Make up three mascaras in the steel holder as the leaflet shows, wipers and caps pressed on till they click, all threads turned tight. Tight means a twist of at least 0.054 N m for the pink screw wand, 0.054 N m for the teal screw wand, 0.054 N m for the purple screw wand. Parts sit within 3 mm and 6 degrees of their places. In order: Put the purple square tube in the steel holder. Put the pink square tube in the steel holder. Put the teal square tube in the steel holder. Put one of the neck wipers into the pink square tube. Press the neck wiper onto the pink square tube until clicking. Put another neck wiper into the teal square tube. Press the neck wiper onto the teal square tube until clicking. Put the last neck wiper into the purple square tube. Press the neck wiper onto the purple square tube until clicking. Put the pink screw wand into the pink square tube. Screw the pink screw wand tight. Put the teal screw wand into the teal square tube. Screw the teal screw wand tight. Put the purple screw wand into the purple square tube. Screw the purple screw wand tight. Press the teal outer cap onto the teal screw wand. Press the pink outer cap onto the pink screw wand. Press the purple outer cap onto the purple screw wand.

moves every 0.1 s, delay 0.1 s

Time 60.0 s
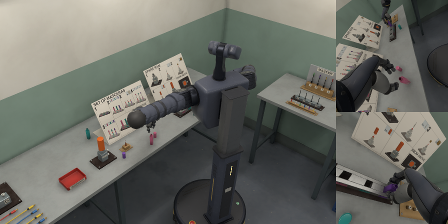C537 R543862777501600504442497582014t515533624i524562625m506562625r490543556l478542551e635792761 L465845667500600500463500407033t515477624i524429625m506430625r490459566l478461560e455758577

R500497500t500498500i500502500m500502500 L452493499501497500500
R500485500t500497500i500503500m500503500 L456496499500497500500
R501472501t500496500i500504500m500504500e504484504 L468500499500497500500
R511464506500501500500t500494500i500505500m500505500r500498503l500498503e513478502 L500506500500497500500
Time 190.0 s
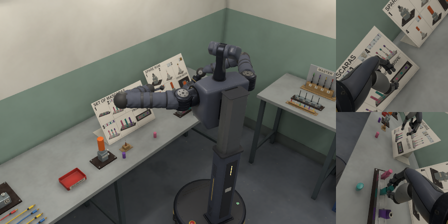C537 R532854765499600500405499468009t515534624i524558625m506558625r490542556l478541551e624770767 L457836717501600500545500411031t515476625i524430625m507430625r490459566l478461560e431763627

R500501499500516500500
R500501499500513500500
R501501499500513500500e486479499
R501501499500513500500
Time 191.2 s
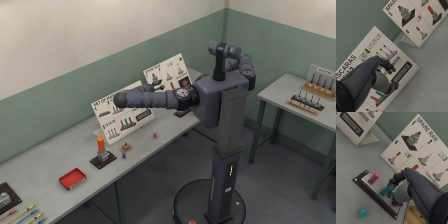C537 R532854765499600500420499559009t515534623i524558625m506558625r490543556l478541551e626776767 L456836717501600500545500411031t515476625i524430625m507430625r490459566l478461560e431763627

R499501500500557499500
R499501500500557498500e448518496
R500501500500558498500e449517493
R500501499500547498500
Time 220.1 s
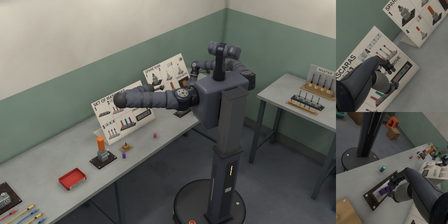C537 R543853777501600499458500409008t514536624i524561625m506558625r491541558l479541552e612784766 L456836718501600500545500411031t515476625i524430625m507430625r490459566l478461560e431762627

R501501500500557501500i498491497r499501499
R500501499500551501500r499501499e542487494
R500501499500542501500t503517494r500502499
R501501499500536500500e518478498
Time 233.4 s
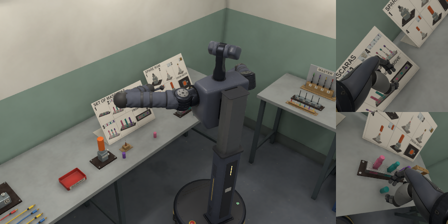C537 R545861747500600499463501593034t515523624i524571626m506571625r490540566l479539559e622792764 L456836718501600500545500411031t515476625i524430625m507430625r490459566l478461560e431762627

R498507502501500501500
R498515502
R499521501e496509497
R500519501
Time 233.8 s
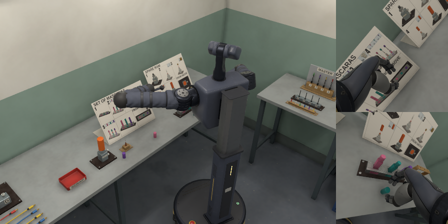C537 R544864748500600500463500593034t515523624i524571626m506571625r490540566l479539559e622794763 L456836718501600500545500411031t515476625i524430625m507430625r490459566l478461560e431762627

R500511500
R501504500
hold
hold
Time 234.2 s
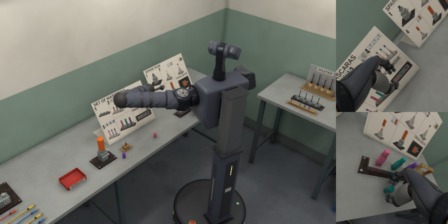C537 R544869748500600500463500593034t515523624i524571626m506571625r490540566l479539559e621796762 L456836718501600500545500411031t515476625i524430625m507430625r490459566l478461560e431762627

Ri500498500
Rt500509500i500489500m500491500
Rt500511500i500487500m500488500
Rt500511500i500490500m500488500
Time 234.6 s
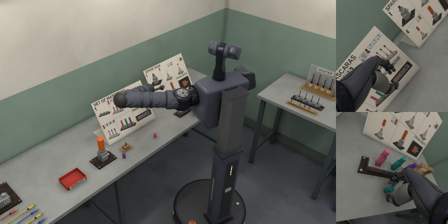C537 R544869748500600500463500593020t515529624i524563626m506564625r490540566l479539559e621796762 L456836718501600500545500411031t515476625i524430625m507430625r490459566l478461560e431762627

Rt500504500i500494499m500495500
Rt500501500m500499500
Rt501509497i499493498m500496498r500500499l500500499
Rt502518494i498491497m500493496r500500497l501500497
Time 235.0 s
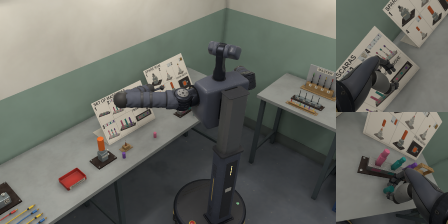C537 R544869748500600500463500593015t515530625i524559626m506560626r490540566l478539559e621796763 L456836718501600500545500411031t515476625i524430625m507430625r490459566l478461560e431762627

Rt502522492i498489496m499491495
R499492500r500500497l501501497
R498480502500501500500t502521492i497487495m499490496r500500497l501501497
R495470507e498482506
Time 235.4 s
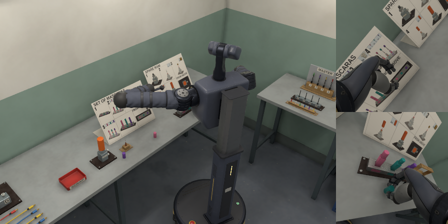C537 R544867748500600500464500593012t515532624i525559626m506560625r490540562l479539556e621795763 L456836718501600500545500411031t515476625i524430625m507430625r490459566l478461560e431762627

R491465513r500500497l500500498
R487463519500500499500t503521493r500501497l500500498
R485464523
R483466524
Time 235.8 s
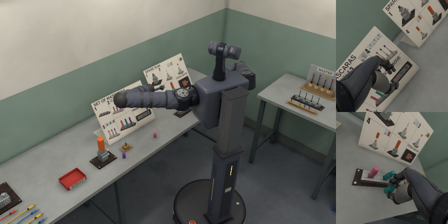C537 R539850756500600500464500593012t515532624i524559626m505559625r490541558l479540553e620785766 L456836718501600500545500411031t515476625i524430625m507430625r490459566l478461560e431762627

R483469524r500501498l500501499e492479504
R485480521e492484503
R488492517
R493500510r500501499l500501499
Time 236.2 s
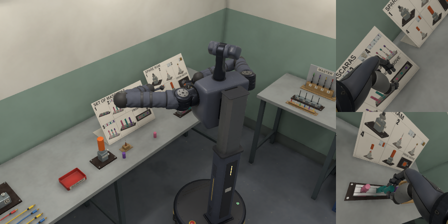C537 R533842764501600500464500593012t515532624i524559626m505559625r490542557l478541552e618779767 L456836717501600500545500411031t515476625i524430625m507430625r490459566l478461560e431762627

R497501505
hold
hold
R501500499
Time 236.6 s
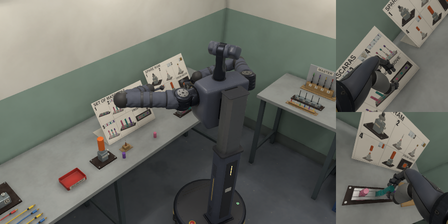C537 R531842766500600500464500593012t515532624i524559626m505559625r490542556l478542551e616779767 L456836718501600500545500411031t515476625i524430625m507430625r490459566l478461560e431762627

hold
hold
R501502499502500502500
R501503499502500503500
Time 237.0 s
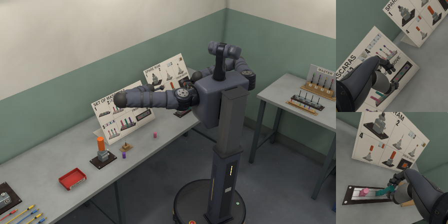C537 R532842766500600500464500593012t515532624i524559626m505559625r490542556l478542551e617779767 L456836718501600500545500411031t515476625i524430625m507430625r490459566l478461560e431762627

R501504499
R500503500501500501500
R500504500
R500505500
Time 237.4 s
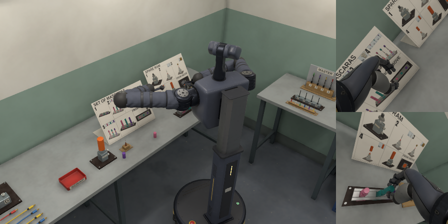C537 R532844766497600502464497593012t515532624i524559626m505559625r490542556l478542551e618781767 L456836718501600500545500411031t515476625i524430625m507430625r490459566l478461560e431762627

R500506500
R500506500
R501505500
R501505500
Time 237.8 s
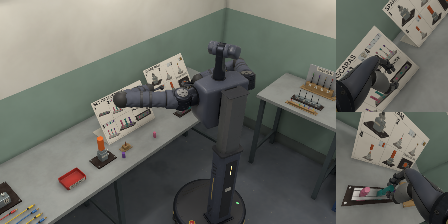C537 R532846766497600502464497593012t515532624i524559626m505559625r490542556l478542551e618782767 L456836718501600500545500411031t515476625i524430625m507430625r490459566l478461560e431762627

R500505500
R500505500
R500505500
R500505500
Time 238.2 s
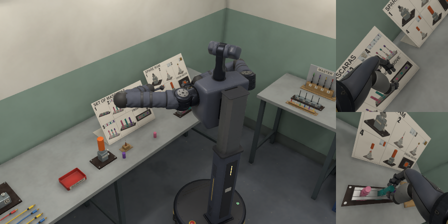C537 R532848766497600502464497593012t515532624i524559626m505559625r490542556l478542551e618783766 L456836718501600500545500411031t515476625i524430625m507430625r490459566l478461560e431762627

R500505500
R500505500
R501506500
R501508500
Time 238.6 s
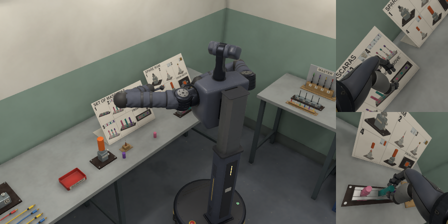C537 R532850766497600503464496593012t515532624i524559626m505559625r490542556l478542551e617784766 L456836717501600500545500411031t515476625i524430625m507430625r490459566l478461560e431762627

R501510500e498501500
R501511501
R501500501
hold
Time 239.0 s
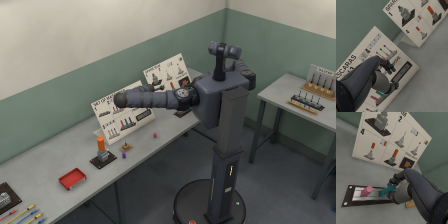C537 R531850766497600503464496593012t515532624i523559626m505559625r490542556l478542551e617784766 L457836717501600500545500411031t515476625i524430625m507430625r490459566l478461560e431762627

hold
hold
hold
hold
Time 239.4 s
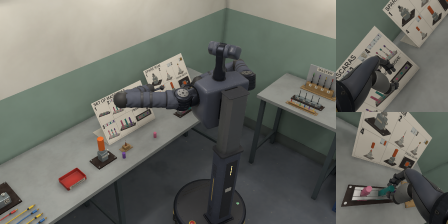C537 R532850766497600503464497593012t515532624i523559626m505559625r490542556l478542551e617784766 L456836717501600500545500411031t515476625i524430625m507430625r490459566l478461560e431762627

hold
R501501500t501514496i499492498m500494498 L506507489500507500500t500501500i500499500m500499500
Rt500503499i500498499m500498499 L512514476500515500500
R501500499t500499500i500501500m500501500 L516519465500520500500m500499500
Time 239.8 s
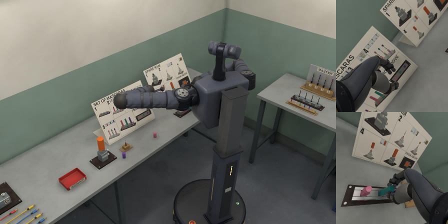C537 R532850766497600502464497593013t515532624i524559626m505559625r490542556l478542551e617784766 L458838715501600500539500408031t515476625i524430625m507430625r490459566l478461560e431763625

R501497499t500498500i499502500m500502500 L518522460500523500500
R503485500t500497500i499504500m500504500 L519525459500525500500
R509473502500499499500t500495500i500507500m500506500r500500501l500500501 L520525459500525500500
R528471503t500492500i500510500m500510500r500500503 L519526462500524500500
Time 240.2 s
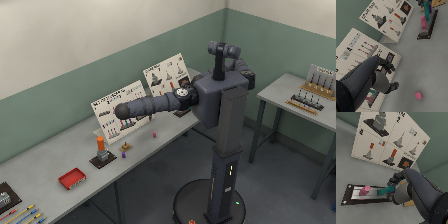C537 R533846766497600502464497593019t515528624i523562626m505562625r490542556l478542551e618783766 L466847698500600500506500400032t515477625i524429625m507429625r490459566l478461560e435768608

R550478505499498499500t500495500i500508500m501508500r500499503l501498505 L516528466500522500500
R563486506499497500500r500498507l500499503 L512527476500516500500
R567493507499497500500l501498506e573487475 L508523485500510500500
R567496507499498499500r500500504e573487467 L504514493
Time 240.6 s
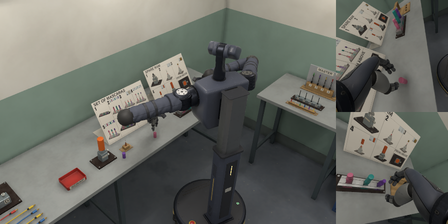C537 R554837768498600502461498592034t515523624i523571626m506571625r490541562l478540555e639776764 L472859686500600500478500402032t515477625i524429625m507429625r490459566l478461560e440770598

R566496506499498499500r500500502l501499504e571487458
R567497505499498499500r500500502l500500502e567488449
R567497506499498499500
R564497506499498499500
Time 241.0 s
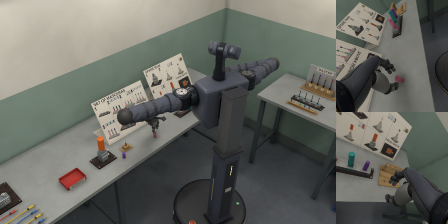C537 R586836771500600500458499591034t515523624i523571626m506571625r490540566l479539560e676770740 L473861684500600500476500403032t515477625i524429625m507429625r490459566l478461560e439770599

R558497506499498499500
R546498505500498499500
R534498503
R518499502
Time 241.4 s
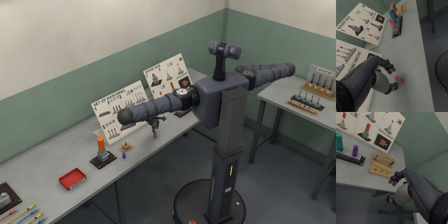C537 R606835773500600500455500589034t515523624i523571626m506571625r490540566l479539560e689768720 L473861684500600500476500403032t515477625i524429625m507429625r490459566l478461560e439770599

hold
hold
R500500500
L500501500
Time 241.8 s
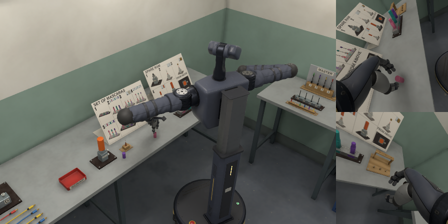C537 R608835774501600500455500589034t515523624i523571626m506571625r490540566l479539560e690767718 L473861685500600500476500403032t515477625i524429625m507429625r490459566l478461560e439770599

L500505500
R500500500 L499510500
L499517500
L499521501
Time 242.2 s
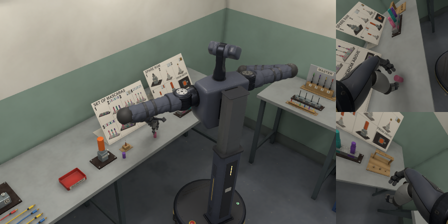C537 R608835774501600500455500590034t515523624i523571626m506571625r490540566l479539560e690767718 L472865684500600500476500403032t515477625i524429625m507429625r490459566l478461560e437771603

L500516500
L501508500
hold
hold
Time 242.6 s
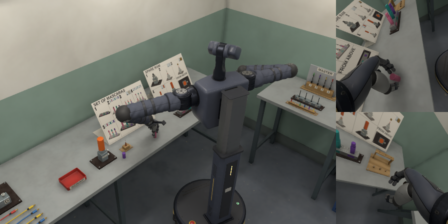C537 R608835774501600500455500590034t515523624i523571626m506571625r490540566l479539560e690767718 L473870685500600500476500403032t515477625i524429625m507429625r490459566l478461560e436771607

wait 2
Lt500490500i500509500m500508500
Lt500487500i500512500m500512500
Lt500488500i500513500m500512500
Lt500496498i499503499m500502499
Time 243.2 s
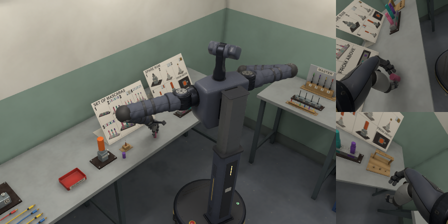C537 R608835774501600500455500590034t515523624i523571626m506571625r490540566l479539560e690767718 L473870685500600500476500403016t515469625i524438626m507437625r490459566l478461560e436771607

Lt501489496i499504498m499503498r500500498l501499498
Lt502480492i498507496m499506496r500500497
L501493502t502479492i498509496m499508496l501500497
L505480507t502480493i498510496m500509496r500500497l501500497e503499492
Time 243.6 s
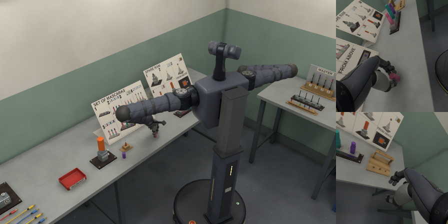C537 R608835774501600500455500590034t515523624i523571626m506571625r490540566l479539560e690767718 L473869685500600500476500403013t515466624i524438625m506438625r490459564l479460558e436771606

L513471518i498511497r500500497e501501501
L524471532t502482494l500500498e493506523
L531475543r500500497l500500498e488510545
L534478549e488510560
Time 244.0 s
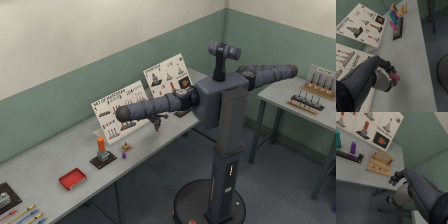C537 R608834773501600500455500590034t515523624i523571626m506571625r490540566l479539560e690768718 L478859692500600500476500403012t515466624i524438625m506438625r490459561l479461555e435772609

L536480551r500499497l500499498e491507568
L536481551
L537481550
L537481551r499499498l500499498
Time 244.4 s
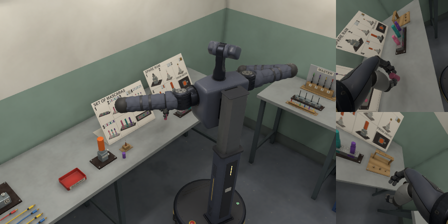C537 R608835774501600500455500590034t515523624i523571626m506571625r490540566l479539560e690767718 L494850716500600500476500403012t515466624i524439625m506438625r490459558l479460553e432776644

L536482551e515497567
L536482551e521495564
L535485549e524494558
L533488546
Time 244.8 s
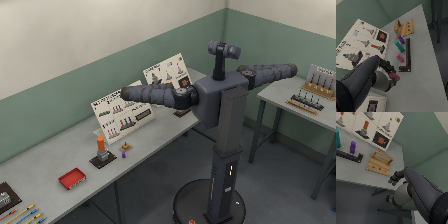C537 R608835774501600500455500590034t515523624i523571626m506571625r490540566l479539560e690767718 L507843735500600499476499403012t515466624i524439625m506438625r490458556l478459551e437775666

L527495538501500500500
L520502528
L512507516
hold
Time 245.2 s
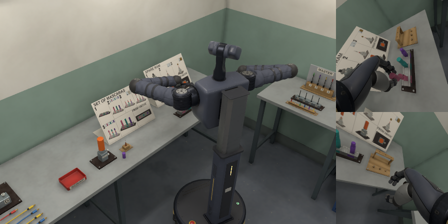C537 R608835774501600500455500590034t515523624i523571626m506571625r490540566l479539560e690768718 L520841753500600500476500403012t515466624i524439625m506438625r490458556l478459551e449776685

hold
hold
hold
L500501500
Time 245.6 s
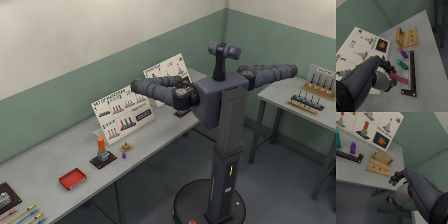C537 R608835774501600500455500590034t515523624i523571626m506571625r490540566l479539560e690768718 L520842754500600500476500403012t515466624i524439625m506438625r490458556l478459551e449777685

L500503499502500498500
L500504498503500497500
L499504498
L499504500
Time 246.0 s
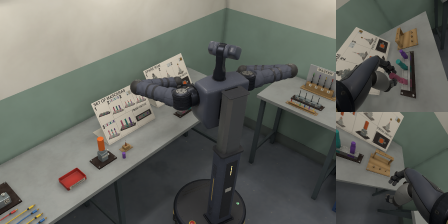C537 R608835774501600500455500590034t515523624i523571626m506571625r490540566l479539560e690768718 L521843753502600502476503403012t515466624i524439625m506438625r490458556l478459551e448778684

L499505501
L500505500
L500505500
L500505499
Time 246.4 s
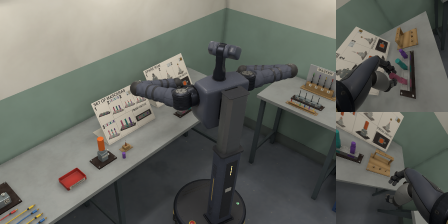C537 R608835774501600500455500590034t515523624i523571626m506571625r490540566l479539560e690768718 L520845754503600503476503403012t515466624i524439625m506438625r490458556l478459551e448780683

L500505499
L500505500
L500506500
L500506500
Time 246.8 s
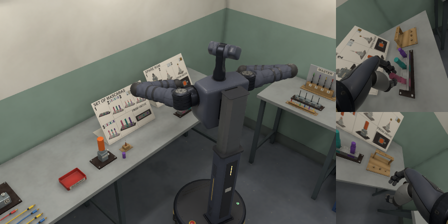C537 R608835774501600500455500590034t515523624i523571626m506571625r490540566l479539560e690768718 L520847753503600503476504403012t515466624i524439625m506438625r490458556l478459551e448781683

L500505500
L500505500
L500505500
L500505500
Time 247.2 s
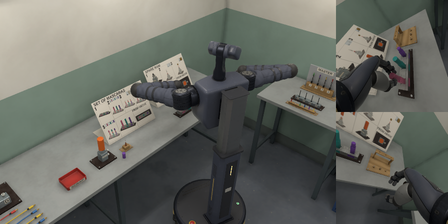C537 R608835774501600500455500590034t515523624i523571626m506571625r490540566l479539560e690768718 L520850753503600503476503403012t515466624i524439625m506438625r490458556l478459551e448783683

L500506500e501500501
L499508499
L499510499
L499510499
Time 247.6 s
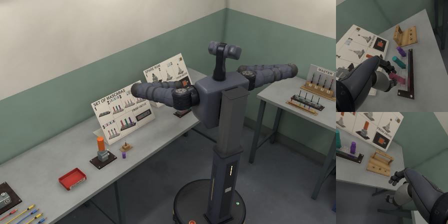C537 R608835774501600500455500590034t515523624i523571626m506571625r490540566l479539560e690767718 L521850754503600504476504403012t514466624i524439625m506438624r490458556l478459551e449783683

L499500500
L499500500
hold
hold
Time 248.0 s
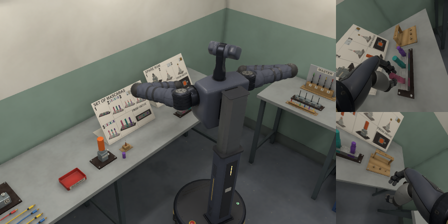C537 R608835774501600500455500590034t515523624i523571626m506571625r490540566l479539560e690767718 L520850754503600503476504403012t514466624i524439625m506438624r490458556l478459551e449783684

hold
hold
hold
L500501499t502489497i499507498m500505498r500499500
Lt500498500i500501500m500501500r500499500
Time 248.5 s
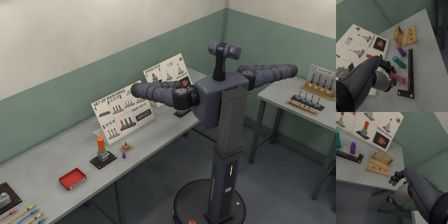C537 R608835774501600500455500590034t515523624i523571626m506571625r490540566l479539560e690767718 L520850754503600503476504403012t514466624i524439625m506438624r490458556l478459551e449783684

L500500499t500501500i500499500m500499500r500501500
L500497499t500502500i500497500m500497500r500501500
L498485498t500503500i500496500m500496500
L494472494t500506500i500493500m500493500r500500501l500501501
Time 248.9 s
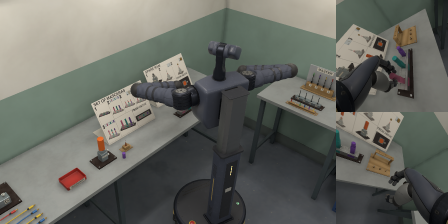C537 R608835774501600500455500590034t515523624i523571626m506571625r490540566l479539560e690767718 L520848753503600503476503403018t514469624i524436626m506435625r490459556l478459551e448781683

L482472479t500508500i500493500m500493500r500501502l501502503
L469480463m500496500r500501506l501502505e472482459
L460490452t501504500r500501504e470486445
L457497449499500500500r500500503e472489436
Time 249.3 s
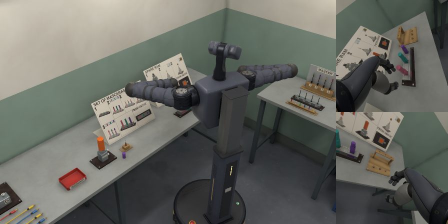C537 R608835774501600500455500590034t515523624i523571626m506571625r490540566l479539560e690767718 L509839740502600503476504403032t514476624i524429626m506429625r490460561l479461555e438774667

L457500448r500500502l500500502e477492429
L458500449r500500502e484491425
L458501448r500500502l500500502
L457501448499501501500r500500502
